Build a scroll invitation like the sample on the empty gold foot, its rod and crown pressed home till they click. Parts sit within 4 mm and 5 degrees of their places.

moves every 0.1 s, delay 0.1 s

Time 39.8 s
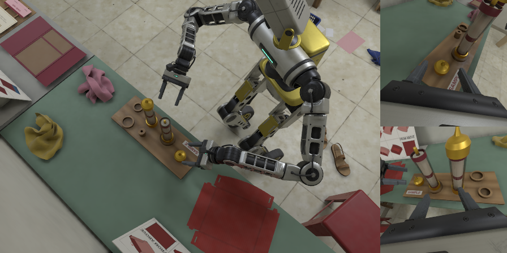C566 R471801415464554424410500543068e501793525 L491813361422557525530500595074e604786332

R500500500 L487519504
L484524506
L485523505
L487520504
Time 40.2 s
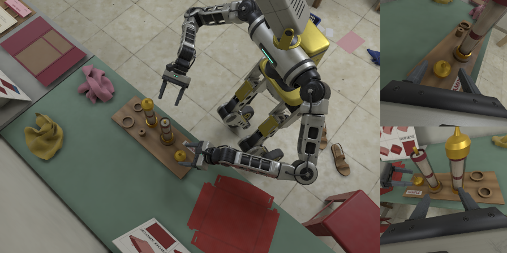C566 R471801415464554424410500543068e500793525 L485822363422557525531500595074e598791335

L489516503
L494509502
hold
hold
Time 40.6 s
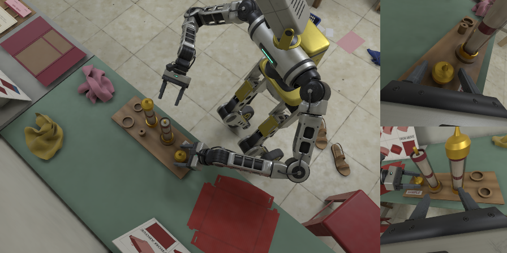C566 R471801415464554424410500543068e500793525 L482827364422557525530500595074e596793337

hold
L500500500500500500460
L500500500500500500460
L500500500500500500460
L500500500500500500490
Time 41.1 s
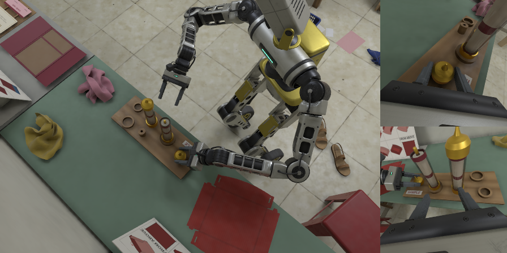C566 R471801415464554424410500543068e501793525 L482827364422557525530500595050e596793337

L500500500500500500490
L500500500500500500490
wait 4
L500490500
L499477501
L497463503
L496453506
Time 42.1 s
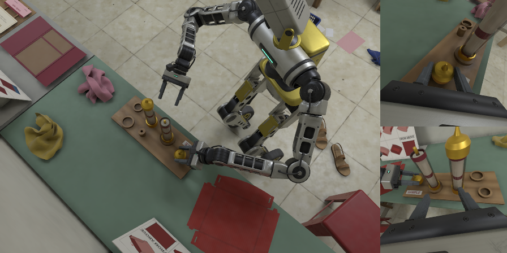C566 R471801415464554424410500543068e501793525 L482820364422557525530500595050e595791336

L495448508
L494446510
L493446511
L492447513
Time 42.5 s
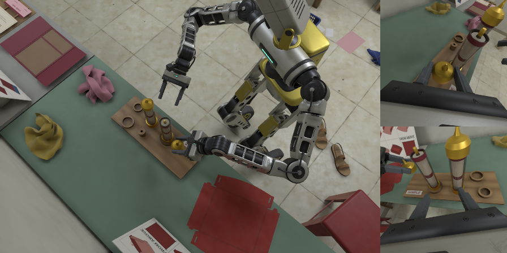C566 R471801415464554424410500543068e500793525 L479795369422557525530500595050e588783334

L490450516
L487456520
L483468526
L480481529
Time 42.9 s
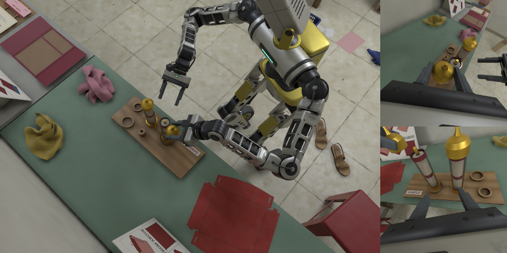C566 R471801415464554424410500543068e500793525 L474777376422557525530500595050e576776337

L482495526
L488505519
L494512510
L498514503
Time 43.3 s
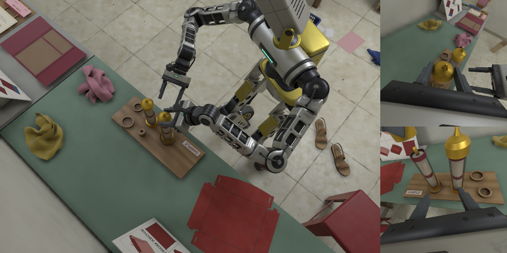C566 R471801415464554424410500543068e500793525 L468777386422557525530500595050e569776342

L500508500
hold
L500500500
hold
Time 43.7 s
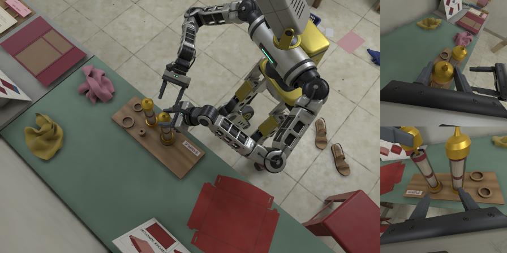C566 R471801415464554424410500543068e500793525 L467779386422557525530500595050e569777342

hold
L501501500
L501502500
L500503500
L500505500
L500506500e502499498
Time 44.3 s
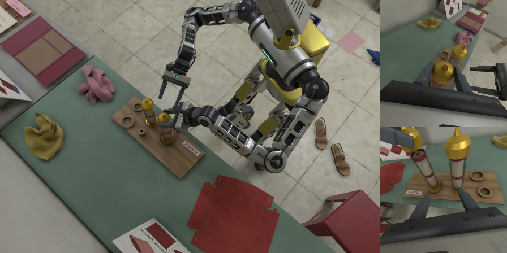C566 R471801415464554424410500543068e500793525 L468781386422557525530500595050e570778342

L500506500
L500505500
L500506500
L500505500
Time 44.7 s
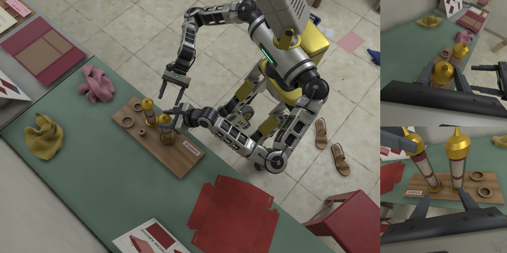C566 R471801415464554424410500543068e500793525 L468783386422557525530500595050e570778341

L500505500
L500506500
L500506500
L500506500
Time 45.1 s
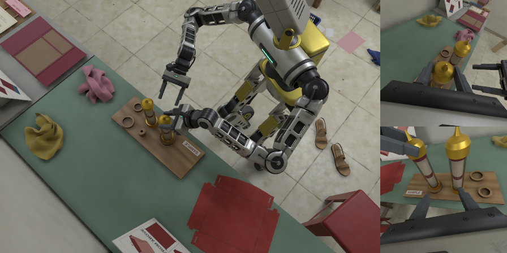C566 R471801415464554424410500543068e500793525 L467785386422557525530500595050e571779341

L500508500
L500511499
L500512499
L499501500500500500500
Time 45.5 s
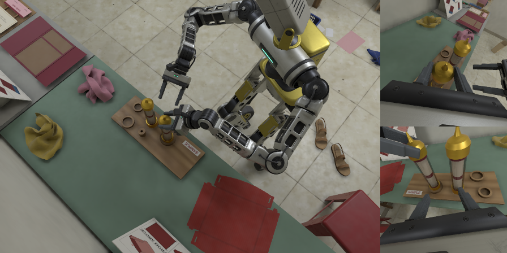C566 R471801415464554424410500543068e500793525 L468785386421555525531500595050e571780341

L499501499500500498500
L499501500
hold
hold
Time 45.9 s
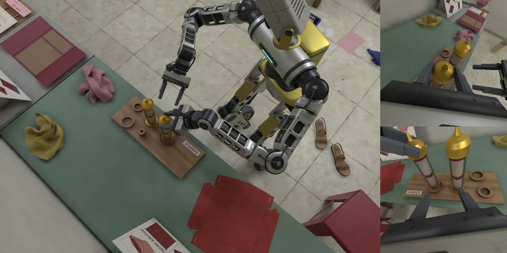C566 R471801415464554424410500543068e500793525 L467785386421556525531500595050e571780341

hold
L500501500500500499525
hold
L500500500
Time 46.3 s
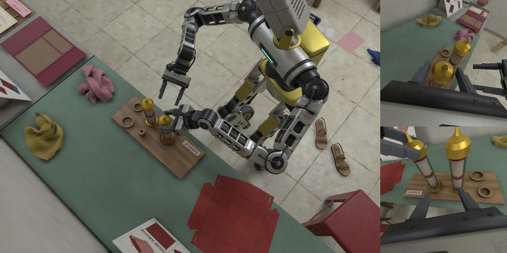C566 R471801415464554424410500543068e500793525 L467786386422557525531500595075e571780341

hold
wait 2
L501499499
L505494498
L510487497
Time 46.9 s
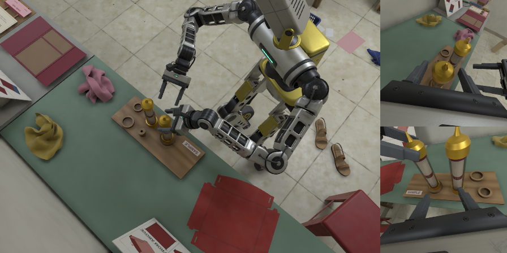C566 R471801415464554424410500543068e500793525 L468785386422557525531500595075e571779341

L516478494
L522470493
L526466492
L526467492
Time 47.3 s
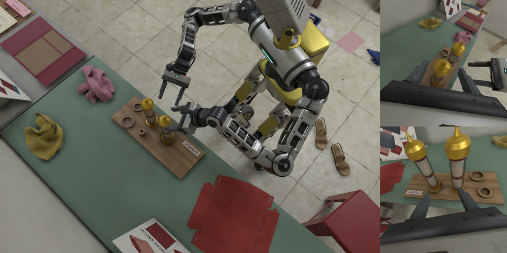C566 R471801415464554424410500543068e500793525 L477773383422557525530500595075e576774336

L521472493
L516479495
L509487497
hold
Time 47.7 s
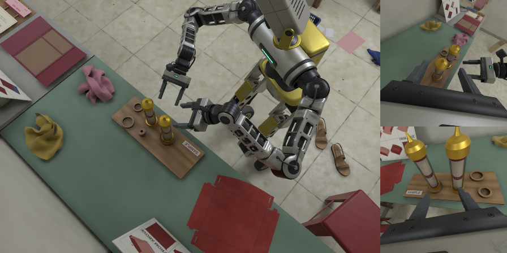C566 R471801415464554424410500543068e500793525 L485763380422557525531500595075e580770333

hold
hold
hold
hold
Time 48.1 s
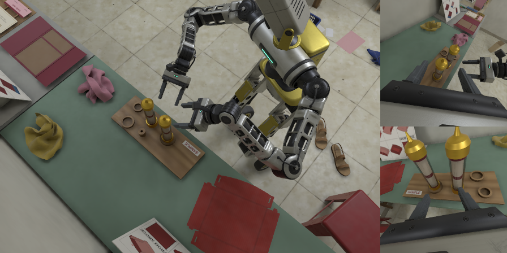C566 R471801415464554424410500543068e500793525 L485763380422557525531500595075e580770333

hold
hold
hold
hold
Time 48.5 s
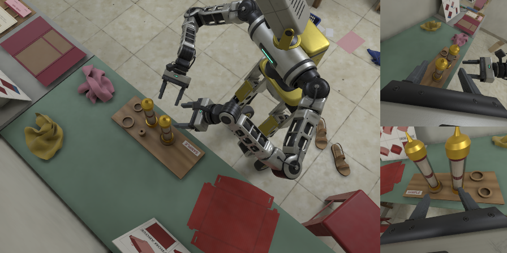C566 R471801415464554424410500543068e500793525 L485763380422557525531500595075e580770333

done
